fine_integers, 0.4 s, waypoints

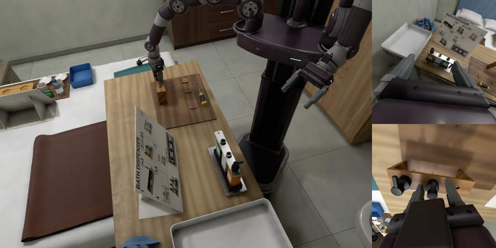R 255 -624 133, 0 0 -100, 43 90 0, 55. L 371 137 424, 75 -37 -55, -44 -90 0, 94. Base. Camera 1105 194 1062, -52 -39 -76, -54 84 -7
25471,-62369,13273,-6985,-30583,-13,5498,37061,13735,42428,25240,-5805,13638,9400,0,0,0

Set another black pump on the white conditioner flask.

25412,-62338,12934,-6928,-30592,-12,5498,36994,13673,42449,25228,-5802,13650,9400,-14,-18,-3
